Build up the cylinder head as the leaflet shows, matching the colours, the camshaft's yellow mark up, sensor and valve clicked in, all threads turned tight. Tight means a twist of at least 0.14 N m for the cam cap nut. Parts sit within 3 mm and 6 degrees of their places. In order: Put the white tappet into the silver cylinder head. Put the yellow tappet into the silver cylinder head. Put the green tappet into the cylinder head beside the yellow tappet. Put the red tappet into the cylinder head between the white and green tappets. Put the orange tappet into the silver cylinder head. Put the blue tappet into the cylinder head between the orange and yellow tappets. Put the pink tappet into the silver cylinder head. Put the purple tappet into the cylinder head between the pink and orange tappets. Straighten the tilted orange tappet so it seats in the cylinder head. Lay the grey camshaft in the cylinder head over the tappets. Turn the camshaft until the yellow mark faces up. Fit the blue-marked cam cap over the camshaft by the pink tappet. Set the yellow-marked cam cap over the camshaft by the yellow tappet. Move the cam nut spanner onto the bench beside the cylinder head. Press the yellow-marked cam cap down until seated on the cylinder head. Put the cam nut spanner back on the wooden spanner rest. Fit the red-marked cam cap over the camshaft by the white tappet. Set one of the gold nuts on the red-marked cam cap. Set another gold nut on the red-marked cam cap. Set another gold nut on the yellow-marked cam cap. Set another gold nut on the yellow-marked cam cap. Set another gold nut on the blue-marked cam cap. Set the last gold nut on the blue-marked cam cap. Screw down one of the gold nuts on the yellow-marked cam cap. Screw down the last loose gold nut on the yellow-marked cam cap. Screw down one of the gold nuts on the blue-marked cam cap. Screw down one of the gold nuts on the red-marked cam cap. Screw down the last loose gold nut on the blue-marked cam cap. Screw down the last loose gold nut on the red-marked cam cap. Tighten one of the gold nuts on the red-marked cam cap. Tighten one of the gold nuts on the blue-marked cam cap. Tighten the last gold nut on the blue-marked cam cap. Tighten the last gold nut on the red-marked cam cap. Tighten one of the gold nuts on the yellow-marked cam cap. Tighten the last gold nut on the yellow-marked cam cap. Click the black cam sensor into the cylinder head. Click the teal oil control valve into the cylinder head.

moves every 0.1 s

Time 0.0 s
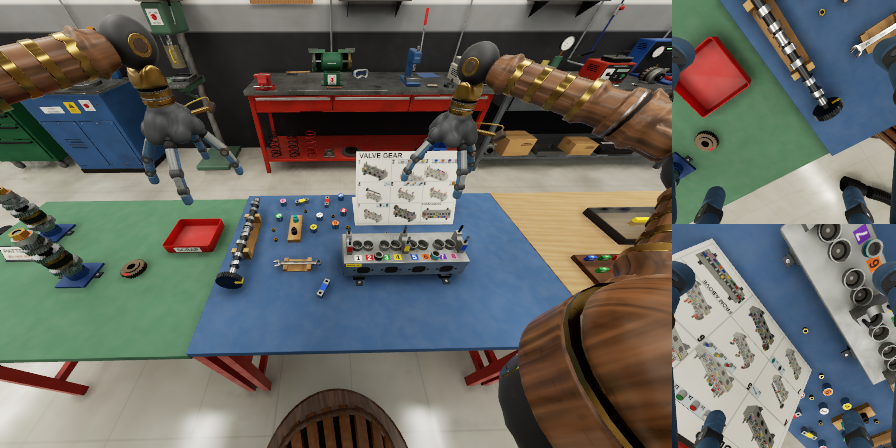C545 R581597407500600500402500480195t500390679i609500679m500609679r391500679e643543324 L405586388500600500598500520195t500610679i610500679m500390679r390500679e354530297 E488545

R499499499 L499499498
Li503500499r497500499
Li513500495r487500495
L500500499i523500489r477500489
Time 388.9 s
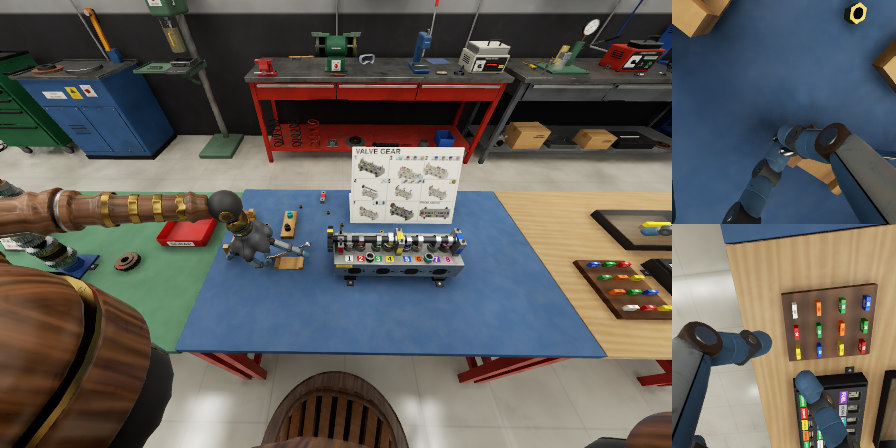C548 R716611313500600500579500561039t500471679i645500658m500529678r360500663e668536220 L439667364512599510505489599000t500506678i638500664m493491678r354500657e343564310 E510548

Lt500504499i504500497m508499502
Li501500499m508498502
Lt500504498i495500503m508498502
Lt500502499i489500508m508498501
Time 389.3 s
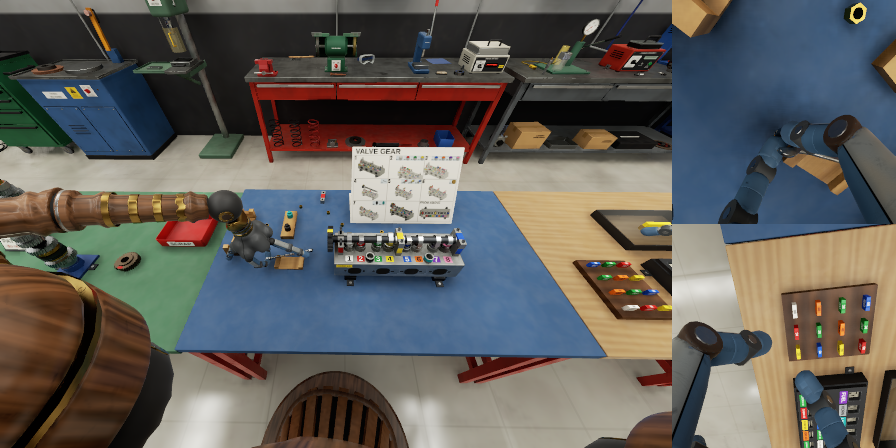C548 R716611313500600500579500561039t500471679i645500658m500529678r360500663e668536220 L439667364512599510505489599002t500510677i636500666m500489680r354500657e343564310 E510548

Lt500499500i489500508m508500500
Lt500494500i489500507m506502498
Lt500492498i488500507m500502498
Lt500491498i488500506m494503498
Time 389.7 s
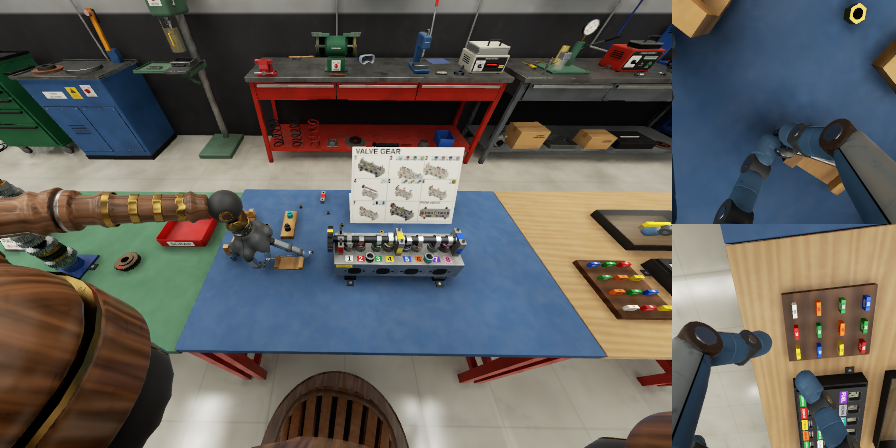C548 R716611313500600500579500561039t500471679i645500658m500529678r360500663e668536220 L439667364512599510505489599001t500507677i622500675m505486681r354500657e343564310 E510548

Lt500492497i488500506m492506496
Lt500494498i488500505m492511494
hold
Lt500505501i487500505m502503499
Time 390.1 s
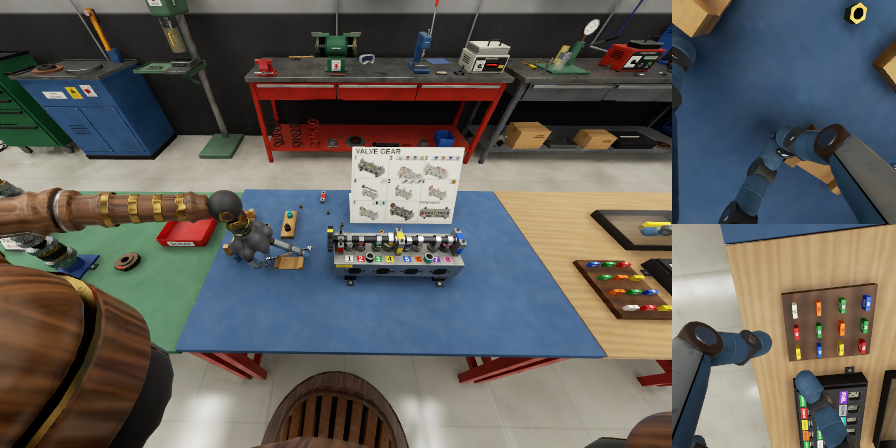C548 R716611313500600500579500561039t500471679i645500658m500529678r360500663e668536220 L439667364512599510505489599000t500504677i609500681m497488679r354500657e343564310 E510548

Lt500506500i504500497m505505498
Lt500505499i497500501m507506498
Lt500505500i487500504m508506498
Li487500504
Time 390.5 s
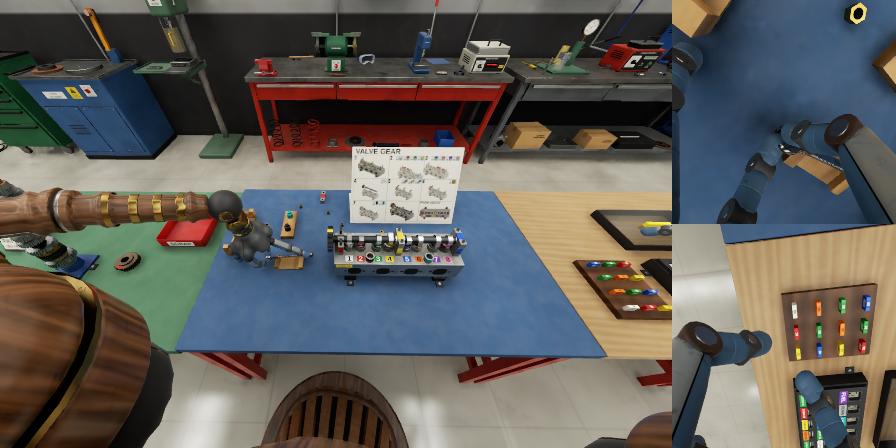C548 R716611313500600500579500561039t500471679i645500658m500529678r360500663e668536220 L439667364512599510505489599000t500511677i601500683m504493678r354500657e343564310 E510548

Lt500500501i487500504m502502499
Lt500492499i487500503m496499500
Li487500503m492496501
Lt500492498i488500502m492495501
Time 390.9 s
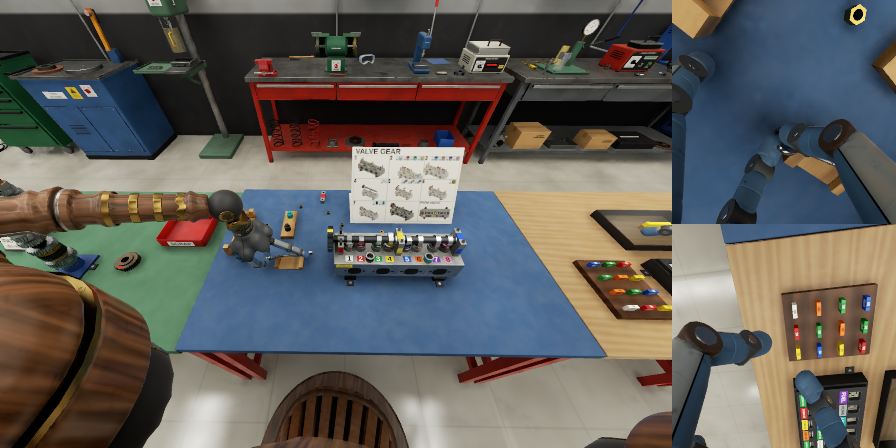C548 R716611313500600500579500561039t500471679i645500658m500529678r360500663e668536220 L439667364512599510505489599000t500507677i593500685m500489680r354500657e344564310 E510548

hold
hold
Lt500506501i509500498m504507497
Lt500507501i513500497m507507498
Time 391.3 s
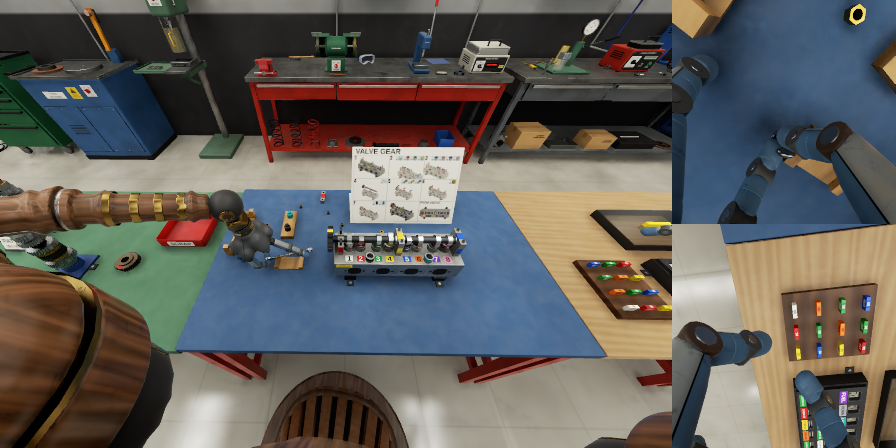C548 R716611313500600500579500561039t500471679i645500658m500529678r360500663e668536220 L439667364511599510505489599000t500506677i593500685m499488679r354500657e344564311 E510548

Lm508506499
Lt500506501i513500496m507505498
Lt500503502i512500495m503504498
Lt500499501i512500495m498502498
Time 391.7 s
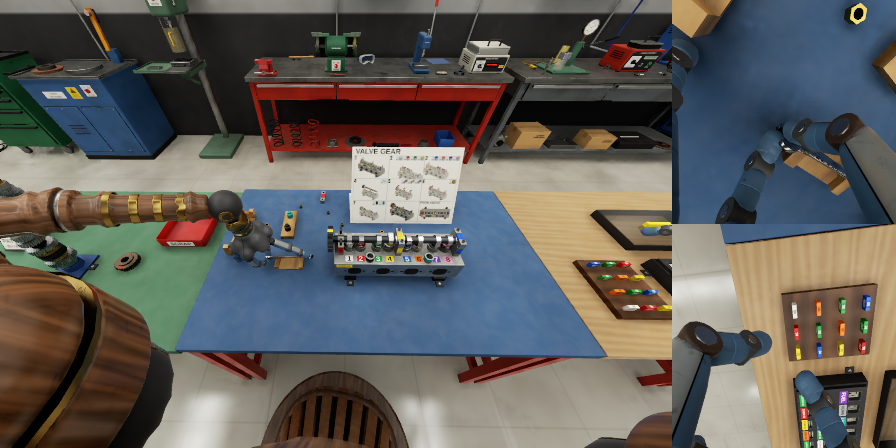C548 R716611313500600500579500561039t500471679i645500658m500529678r360500663e668536220 L439667364512599510505489599000t500513678i610500680m506493678r354500657e343564310 E510548

Lt500492499i512500495m492499500
Lt500491498i512500494m492495501
Lt500491497i512500494m492495501
Lt500492496i512500493m493496500
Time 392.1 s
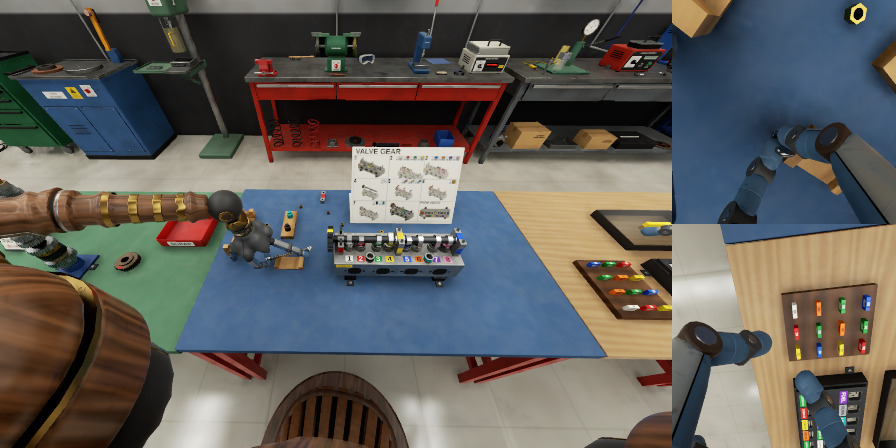C548 R716611313500600500579500561039t500471679i645500658m500529678r360500663e668536220 L439667364512599510505489599000t500504677i624500673m497487680r354500657e343564310 E510548

Lt500495497i511500493m496500499
Lt500501499i511500493m501505499
Lt500507501m508505499
hold
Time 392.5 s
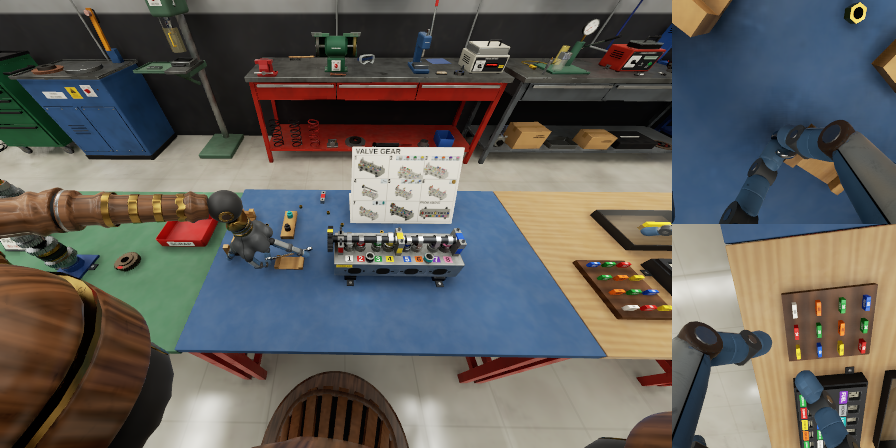C548 R716611313500600500579500561039t500471679i645500658m500529678r360500663e668536220 L439667364512599510505489599000t500507676i637500665m498488680r354500657e343564310 E510548

L499501499
L499502499t500500501i502500498m501502499
L499502499t500497501m499503499
L499502499t500494499i503500497m498504498
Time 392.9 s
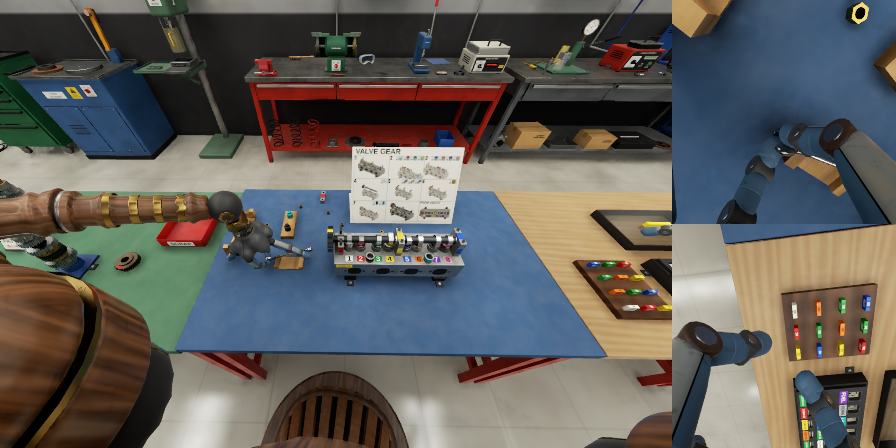C548 R716611313500600500579500561039t500471679i645500658m500529678r360500663e668536220 L439668364512599510505489599000t500507678i636500666m500489680r354500657e343565310 E510548

L499502499500501499500t500495500m498506498
L499502499500502499500t500496499i504500497m499507497
L500501498500503500500t500498499m500509496
L500501498500503500500
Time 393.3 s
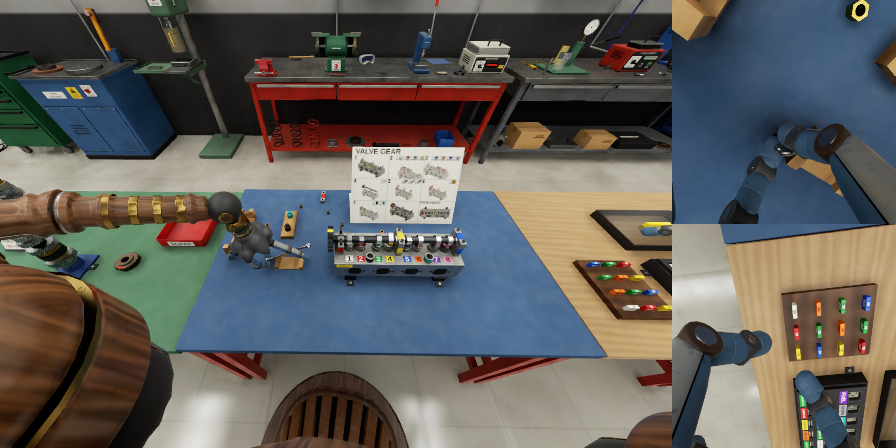C548 R716611313500600500579500561039t500471679i645500658m500529678r360500663e668536220 L439669363513599509508489599000t500506678i638500665m499489680r354500657e343565309 E510548

L500500498500503500500
L500500498
L500500498500501500500
hold
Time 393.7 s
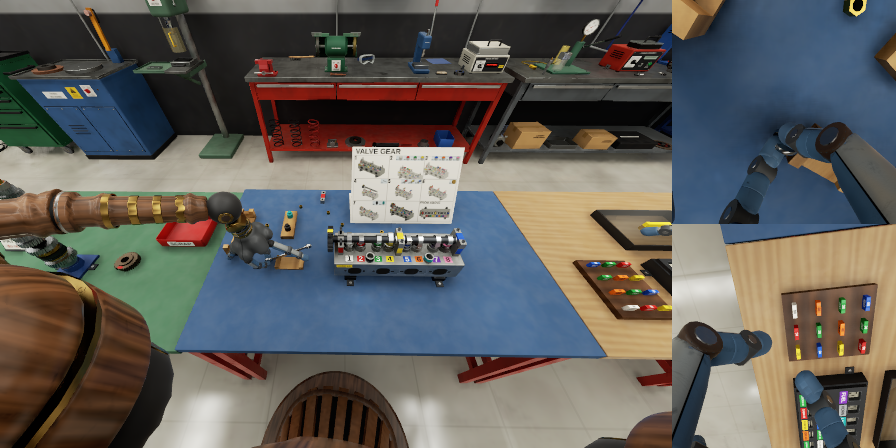C548 R716611313500600500579500561039t500471679i645500658m500529678r360500663e668536220 L439668363513599509510489599000t500507679i639500664m499490680r354500657e343565309 E510548

hold
L499501498500501500500
L499500496500502500500
L499500495500504500500
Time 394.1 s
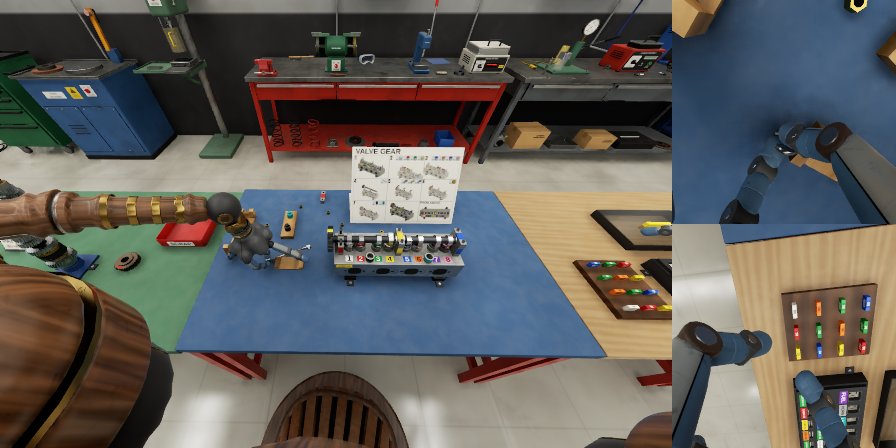C548 R716611313500600500579500561039t500471679i645500658m500529678r360500663e668536220 L439668362514599509512489599000t500507679i639500664m499490680r354500657e343564309 E510548

L500500494500506500500
L500500493500506500500
L499500492500506500500
L499500492500506500500
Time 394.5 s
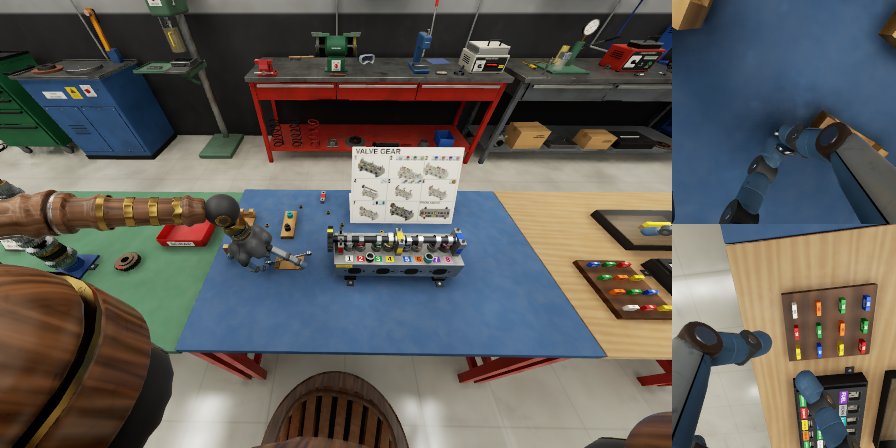C548 R716611313500600500579500561039t500471679i645500658m500529678r360500663e668536220 L439668359514599508521489597000t500507679i639500664m499490680r354500657e342563308 E510548

L499500493500505500500
L499501494500505500500
L499501495500504500500
hold
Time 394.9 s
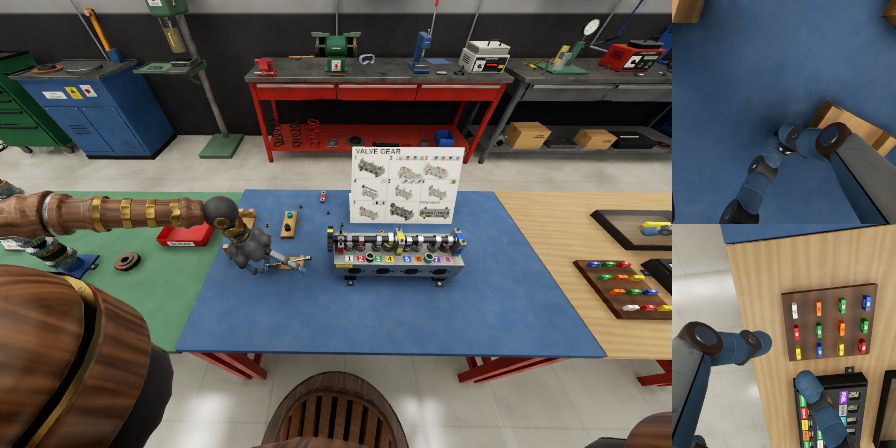C548 R716611313500600500579500561039t500471679i645500658m500529678r360500663e668536220 L439668357514599507527489596000t500507679i639500664m499490680r354500657e342563307 E510548

L499501498
L499501499
L499501500
L500501501
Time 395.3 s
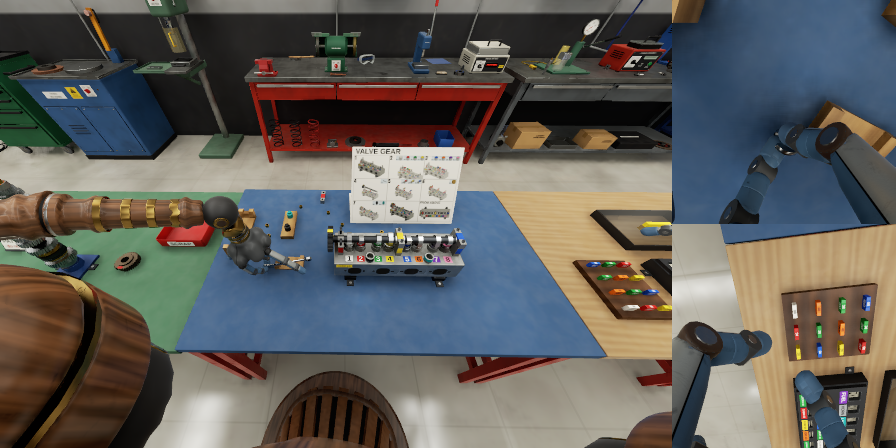C548 R716611313500600500579500561039t500471679i645500658m500529678r360500663e668536220 L439669357515599507527489596000t500507679i639500664m499490680r354500657e342563307 E510548

L500501501
hold
L499500500
hold
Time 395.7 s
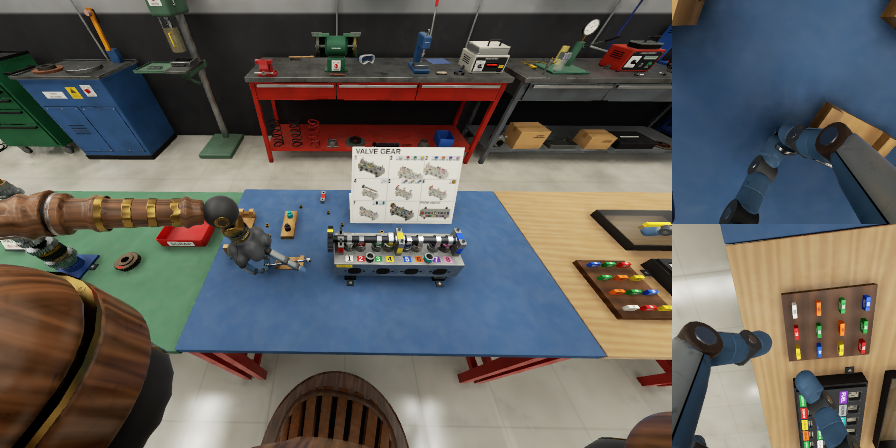C548 R716611313500600500579500561039t500471679i645500658m500529678r360500663e668536220 L439669358515599507528489596000t500507678i639500664m499490680r354500657e342563307 E510548

hold
hold
L499500499
L499499499
L499499500500499500500
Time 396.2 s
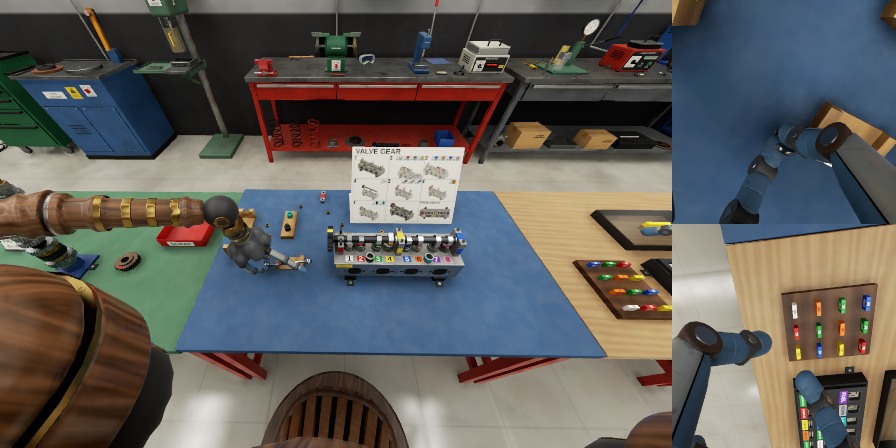C548 R716611313500600500579500561039t500471679i645500658m500529678r360500663e668536220 L439668358514599507527489596000t500507678i639500664m499490680r354500657e342562307 E510548

L500499501500498500500
L500500502500497500500
L499500502500497500500
L499500503500497500500
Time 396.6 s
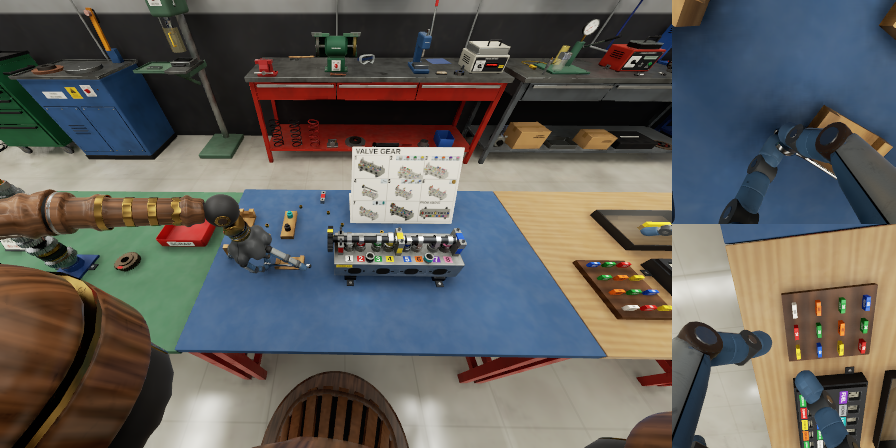C548 R716611313500600500579500561039t500471679i645500658m500529678r360500663e668536220 L439668359514599507523490597000t500507678i639500664m500491679r354500657e342563308 E510548

L499500503500497500500
L499500503500497499500
hold
hold
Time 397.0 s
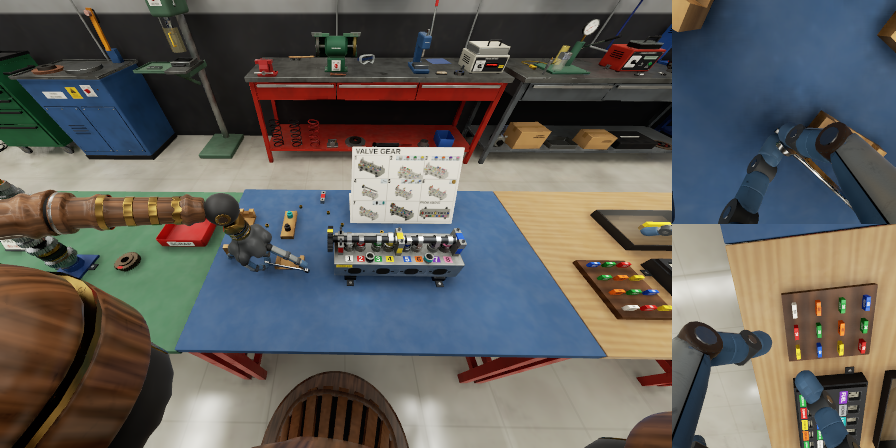C548 R716611313500600500579500561039t500471679i645500658m500529678r360500663e668536220 L439668360515599508520490597000t500507678i639500664m500491679r354500657e342563308 E510548

hold
hold
L499501499
L499502499500499500500
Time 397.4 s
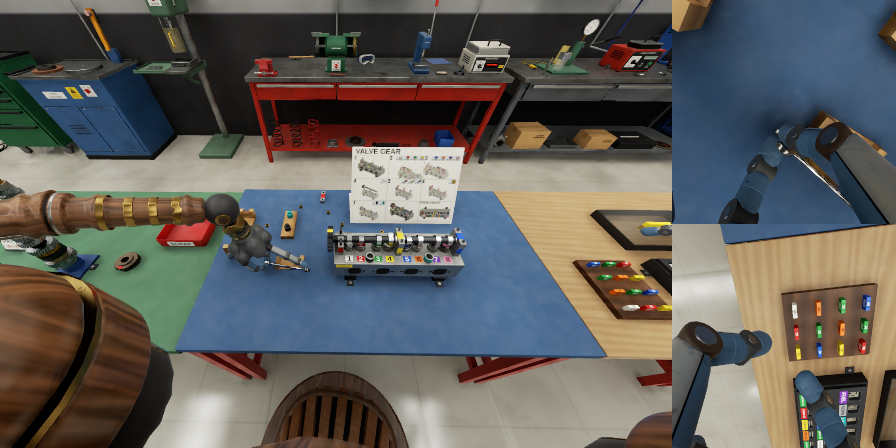C548 R716611313500600500579500561039t500471679i645500658m500529678r360500663e668536220 L439668360515599508520490597000t500507678i639500664m500491679r354500657e342564308 E510548

L499502500500498500500
L499501501501496500500
L499501501501495500500
L499500502500494500500
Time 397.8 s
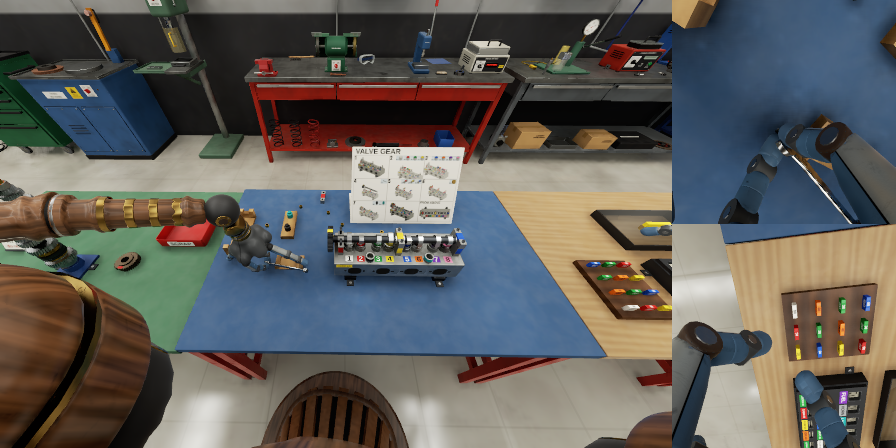C548 R716611313500600500579500561039t500471679i645500658m500529678r360500663e668536220 L439669360514599509514489598000t500507678i639500664m501491679r354500657e342565308 E510548

L499500504500493500500
L500500505500493500500
L500500504500493500500
L500501504500494500500
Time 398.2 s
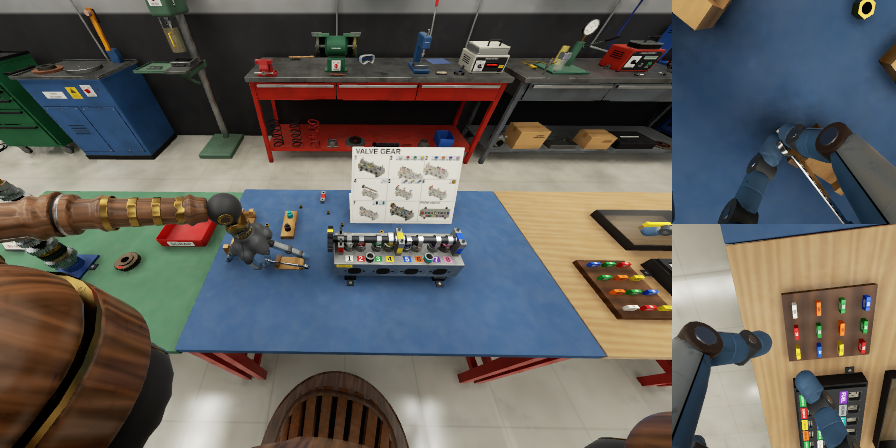C548 R716611313500600500579500561039t500471679i645500658m500529678r360500663e668536220 L439668363513599510503489599000t500507679i639500664m501491679r354500657e343566309 E510548

L500501504500494500500t500501499i501500499m499499500
L499500504500496500500t500503498m498496500
L499500503500497500500t500505499m497495501
Lt500503498i503500497m496496500
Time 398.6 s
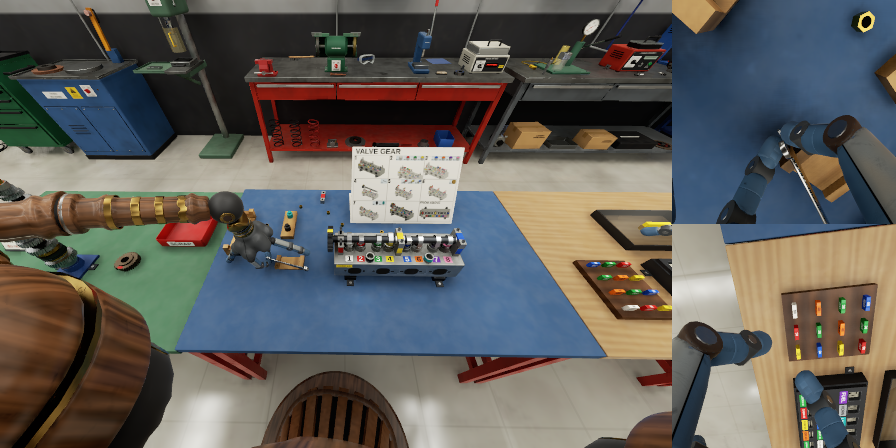C548 R716611313500600500579500561039t500471679i645500658m500529678r360500663e668536220 L440669364512599510498490599003t500510677i637500665m499487680r354500657e343567310 E510548

Lt500501500m496499500
Lt500496500m498503499
hold
hold
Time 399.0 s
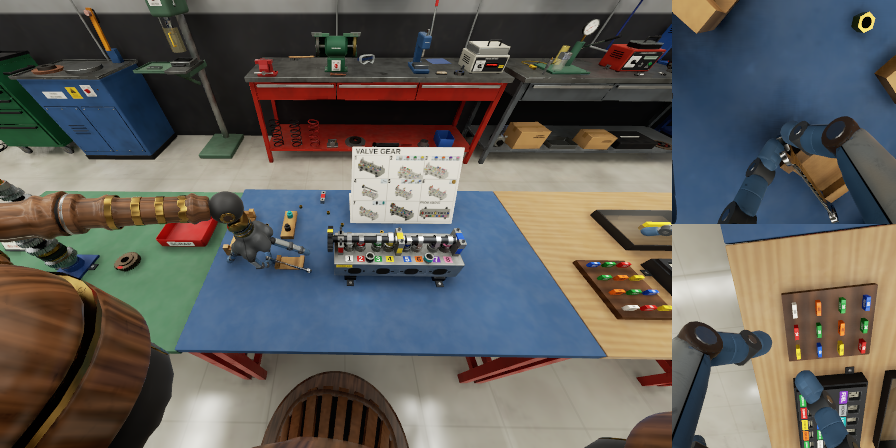C548 R716611313500600500579500561039t500471679i645500658m500529678r360500663e668536220 L439669364512599511498490599004t500510678i636500666m497486680r354500657e343567310 E510548

L499499499501501500500
L499499499501502500500t500496499i504500497m505508497
L499499500500502499500t500495499m508508497
L499498500499502499500t500494498m508508496
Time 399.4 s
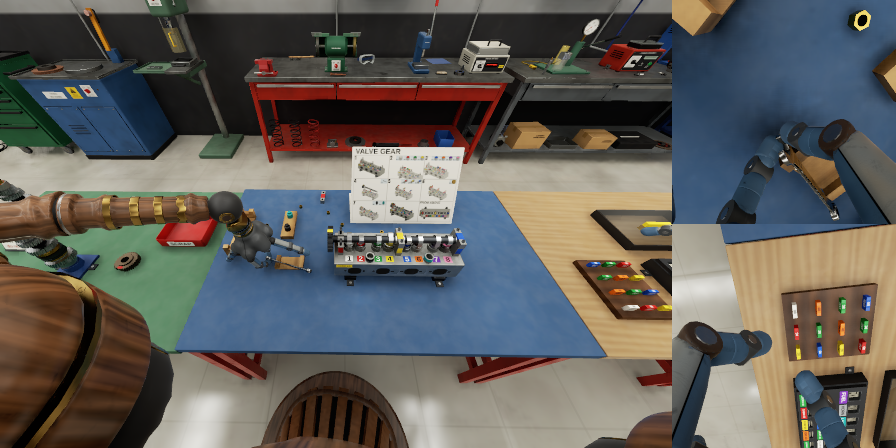C548 R716611313500600500579500561039t500471679i645500658m500529678r360500663e668536220 L439668364513599511500489599002t500508679i639500664m503487681r354500657e343567309 E510548

L498497500499502499500t500493497m506510495
L499498499500502499500m501511494
L499498499500502498500t500495497m496511494
hold
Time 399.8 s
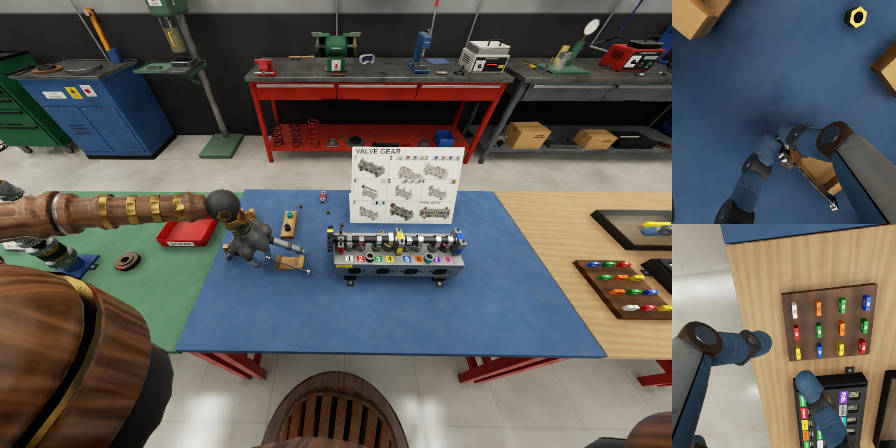C548 R716611313500600500579500561039t500471679i645500658m500529678r360500663e668536220 L439667364515598509503490599001t500508679i640500663m504487680r354500657e342566308 E510548

hold
hold
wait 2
L499500499
L499501499
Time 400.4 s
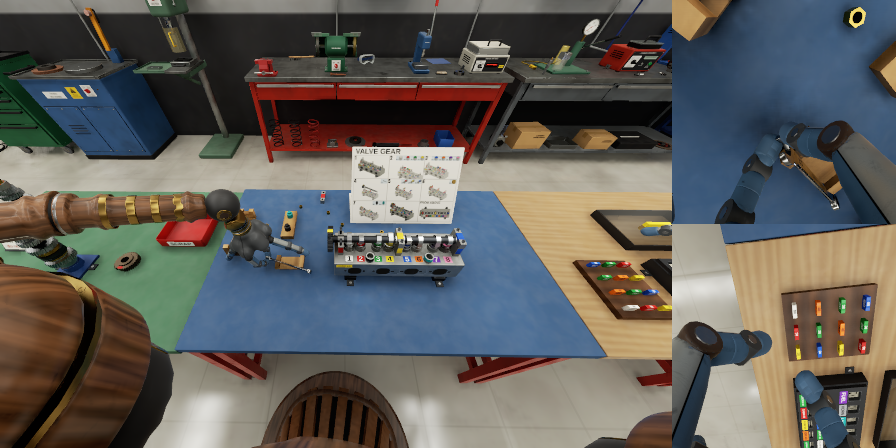C548 R716611313500600500579500561039t500471679i645500658m500529678r360500663e668536220 L439667364515598509503490599001t500508679i640500663m504488680r354500657e342566308 E510548

L499502499
L499502499
hold
hold
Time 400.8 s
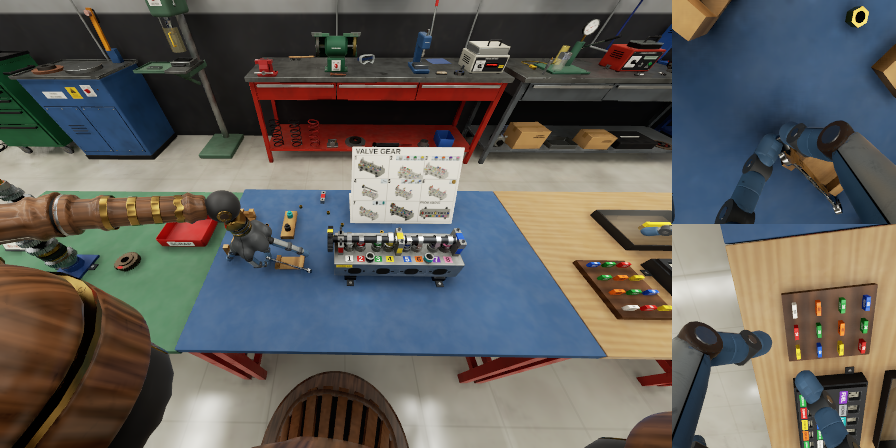C548 R716611313500600500579500561039t500471679i645500658m500529678r360500663e668536220 L439668364515598509503490599001t500508679i640500663m504488680r354500657e342567308 E510548

L499500499
hold
Lt500500499m500495501
Lt500499498
Lt500499497m500495501
Lt500499497m500495500
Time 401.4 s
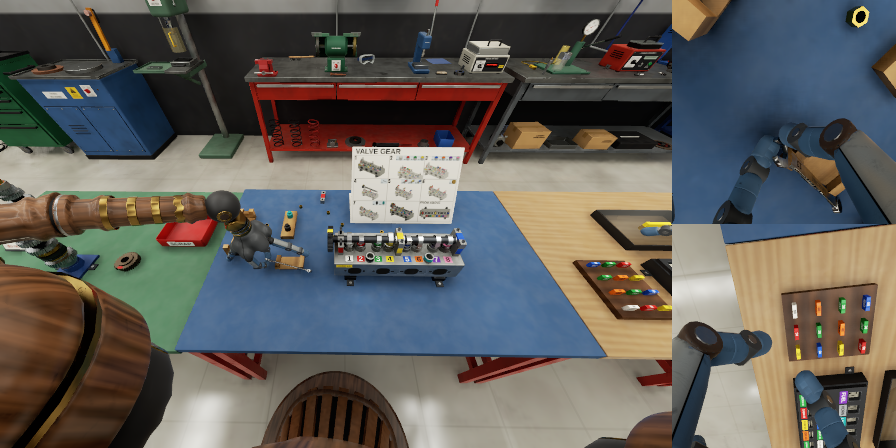C548 R716611313500600500579500561039t500471679i645500658m500529678r360500663e668536220 L439668364515598509503490599004t500507677i640500663m504483681r354500657e342567308 E510548

Lt500500499m500495501
Lt500501501m500495500
Lt500498501m500495500
Lt500494499m500495500
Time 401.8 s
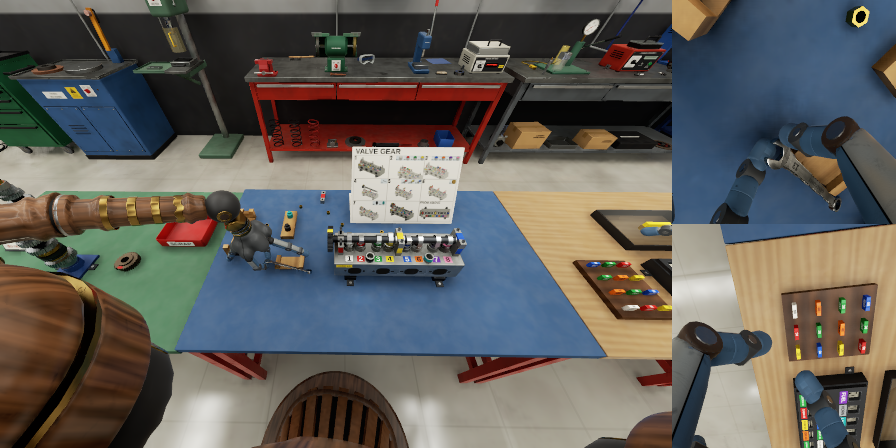C548 R716611313500600500579500561039t500471679i645500658m500529678r360500663e668536220 L439668364515598509503490599010t500507676i640500663m504478681r354500657e342567308 E510548

Lt500492498m500495500
Lt500496499m500495500
Lt500502502m500496500
Lt500506502
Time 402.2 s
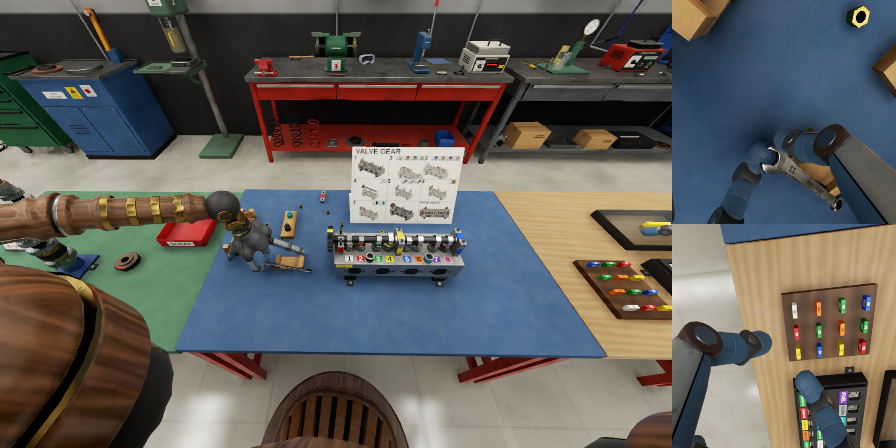C548 R716611313500600500579500561039t500471679i645500658m500529678r360500663e668536220 L439668364515598509503490599010t500501675i640500663m504472681r354500657e342567308 E510548

Lt500506502
hold
hold
hold
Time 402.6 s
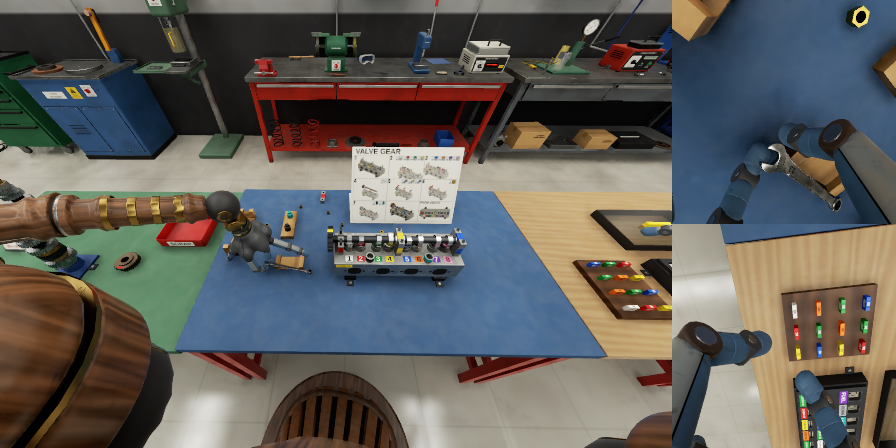C548 R716611313500600500579500561039t500471679i645500658m500529678r360500663e668536220 L439668364515598509503490599017t500507677i640500663m504470681r354500657e342567308 E510548

hold
L499500500500499500500
L499500501500498501500
L499500502500497501500
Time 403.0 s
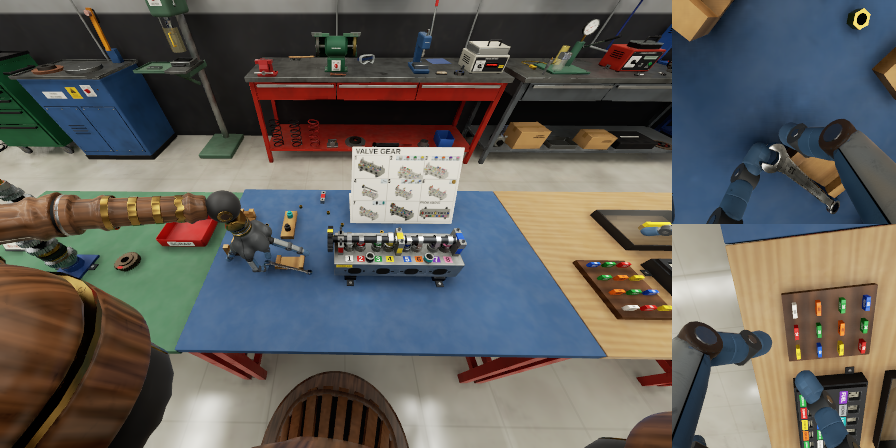C548 R716611313500600500579500561039t500471679i645500658m500529678r360500663e668536220 L439668365515598510501490599017t500507677i640500663m504470681r354500657e343567309 E510548

L499500502500497502500e505495509
L499501501500498503500e506496511
L499502501500498503500e506499511
L498502500500499503500
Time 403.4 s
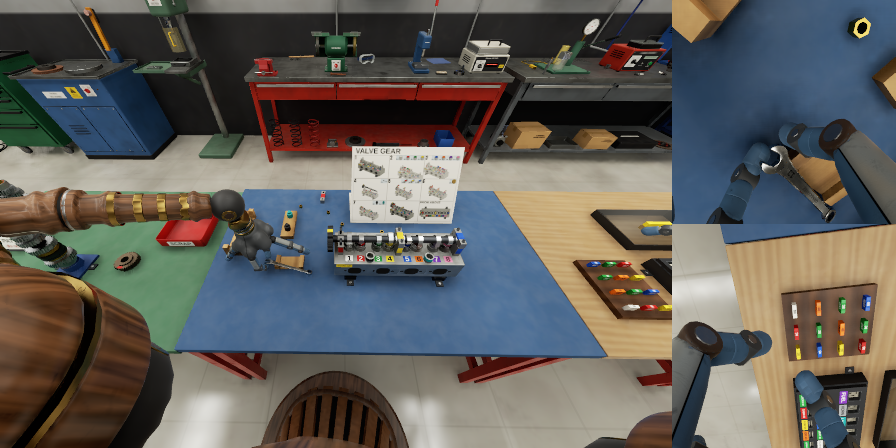C548 R716611313500600500579500561039t500471679i645500658m500529678r360500663e668536220 L439669366510599510498490599017t500507677i640500663m504470681r354500657e344566312 E510548

L497502499500500503500
L495501499500500503500
L493500499
L491500499
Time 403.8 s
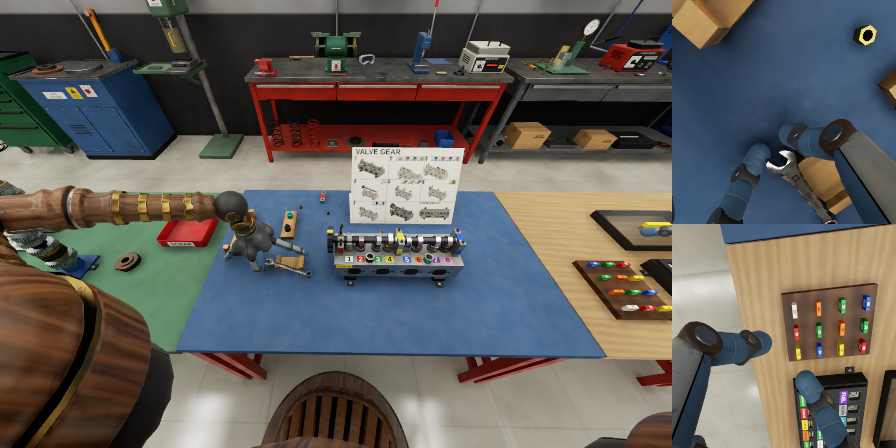C548 R716612313500600500579500561039t500471679i645500658m500529678r360500663e668537220 L437670366507599510498490599017t500507677i640500663m504471681r354500657e345565313 E510548

L490500499i503500498m499499499
L490500499m499498499
L491499499i504500496
L493498498m498498499
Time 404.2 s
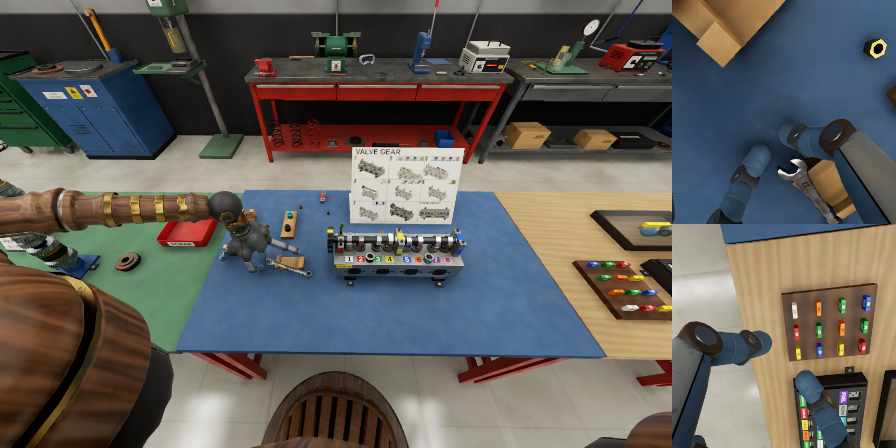C548 R716612313500600500579500561039t500471679i645500658m500529678r360500663e668537220 L434670365507599510498490599018t500507677i641500662m503469680r354500657e344564310 E510548

L494498497i504500496
Li504500496m498499499
Li504500496
hold
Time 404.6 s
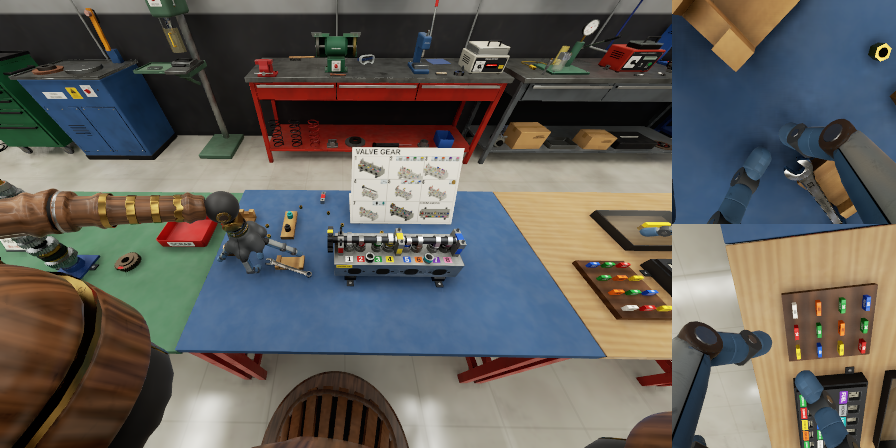C548 R716612313500600500579500561039t500471679i645500658m500529678r360500663e668537220 L432670365507599510498490599019t500507677i638500664m500468679r354500657e343564309 E510548

Li504500496
Re500506503 L499499499t500512502i506500495m500508500
L498495499t500516502i506500495
L498490499t500514501
